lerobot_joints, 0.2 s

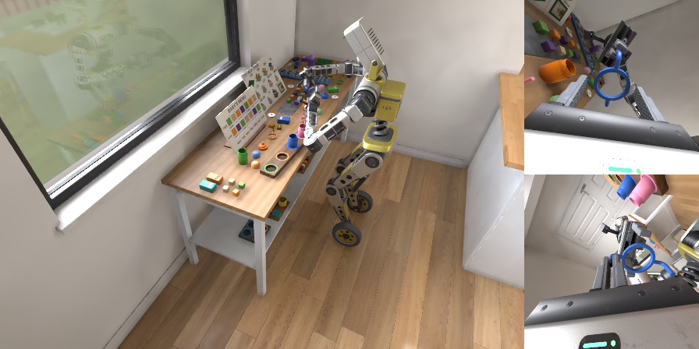R joints 66 44 -72 75 163 -80 34, 453 -99 226, -32 95 -1, -58 -20 -79, 6. L joints 45 39 -70 119 46 -5 69, 397 -69 198, 32 -95 3, -49 -14 86, 84. Torso joints 388. Base. Camera -176 1770 1196, 34 -67 -66, -90 -44 -2
{"right_j1.pos": 65.5, "right_j2.pos": 44.4, "right_j3.pos": -71.9, "right_j4.pos": 75.1, "right_j5.pos": 163.5, "right_j6.pos": -79.9, "right_j7.pos": 33.8, "right_grip.pos": 6, "left_j1.pos": 44.5, "left_j2.pos": 39.2, "left_j3.pos": -70.1, "left_j4.pos": 119.3, "left_j5.pos": 45.6, "left_j6.pos": -4.7, "left_j7.pos": 68.7, "left_grip.pos": 76, "t1.pos": 387.8, "forward.pos": 0.0, "left.pos": 0.0, "turn_left.pos": 0.0}

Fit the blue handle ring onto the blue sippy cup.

{"right_j1.pos": 65.6, "right_j2.pos": 44.4, "right_j3.pos": -71.9, "right_j4.pos": 75.1, "right_j5.pos": 163.5, "right_j6.pos": -80.0, "right_j7.pos": 33.8, "right_grip.pos": 0, "left_j1.pos": 43.4, "left_j2.pos": 36.5, "left_j3.pos": -68.6, "left_j4.pos": 118.3, "left_j5.pos": 44.8, "left_j6.pos": -6.8, "left_j7.pos": 68.5, "left_grip.pos": 76, "t1.pos": 387.8, "forward.pos": 0.0, "left.pos": 0.0, "turn_left.pos": 0.0}
